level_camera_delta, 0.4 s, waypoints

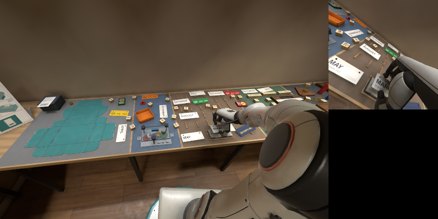R 329 610 460, 0 100 -1, -11 1 99, 30, tips 23 31 157, 23 101 157, 9 64 89, -15 61 80, -31 59 73. Base. Camera 1433, 0 69 72, 100 0 0

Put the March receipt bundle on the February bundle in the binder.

R500532500500500500485t501507498i501493497m500500500r500500499l501500500 B500500500
